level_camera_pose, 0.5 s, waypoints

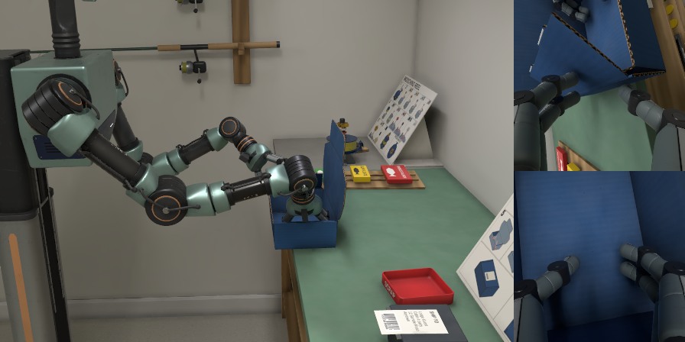R 122 641 1441, 13 83 54, 99 -10 -7, 43, tips 0 -30 146, 12 29 147, -12 31 147. L 61 579 1626, 62 57 -55, -56 81 21, 42, tips 0 30 145, 12 -30 147, -12 -29 147. Base. Camera 664, -1 31 95, 100 2 0
R530660610513583554599490493043t500500500i500500500m500500500 L515645656562557445444581521042t500500500i500500500m500500500 B500500500

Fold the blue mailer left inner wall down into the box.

R530663610512584553599490493048t500495501m500497499 L520648653538579452452561563043t500500501
